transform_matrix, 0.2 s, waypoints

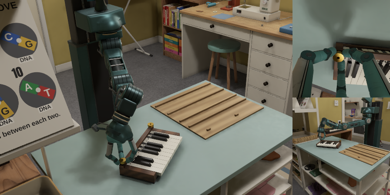R 629 -306 67, 0 0 -100, -11 99 0, 20, tips 0 -21 152, 10 6 152, -18 10 152. Base. Camera 1498 -778 836, -73 50 -47, 59 80 -6
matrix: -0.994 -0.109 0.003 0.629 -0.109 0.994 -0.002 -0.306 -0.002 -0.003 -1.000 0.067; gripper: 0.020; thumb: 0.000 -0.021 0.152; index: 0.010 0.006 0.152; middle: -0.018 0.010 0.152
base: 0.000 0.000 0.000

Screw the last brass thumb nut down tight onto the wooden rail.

matrix: -0.997 -0.075 0.001 0.630 -0.075 0.997 -0.004 -0.306 -0.001 -0.004 -1.000 0.069; gripper: 0.005; thumb: 0.000 -0.015 0.149; index: 0.006 0.003 0.149; middle: -0.010 0.006 0.148
